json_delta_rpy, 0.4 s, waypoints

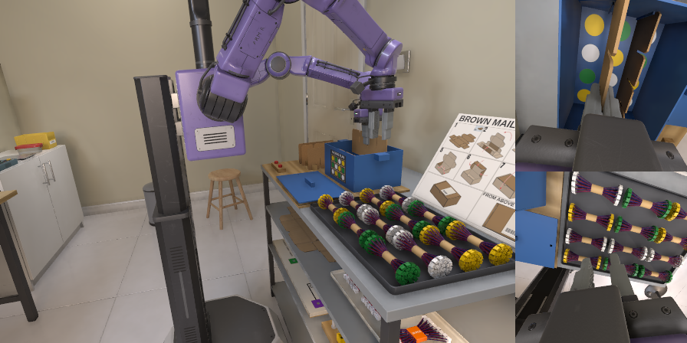R 489 -265 245, 0 0 -100, 41 -91 0, 26. L 633 21 161, 0 -7 -100, -100 1 0, 6. Base. Camera -6 -997 407, 18 94 -29, 97 -21 -7

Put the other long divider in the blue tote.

{"left": {"position": {"x": -0.5, "y": 0.0, "z": -60.0}, "grip": 0.00}, "base": {"forward": 0.2, "left": 0.0, "turn_left": 0.0}}
